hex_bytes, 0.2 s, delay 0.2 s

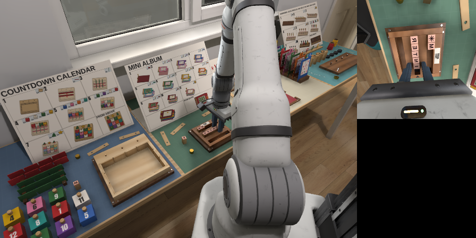R 147 636 686, 0 100 1, -56 -1 83, 27. Base. Camera 1416, -2 65 76, 100 3 0

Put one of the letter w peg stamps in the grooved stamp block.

90682E60D800800800BAE800800800
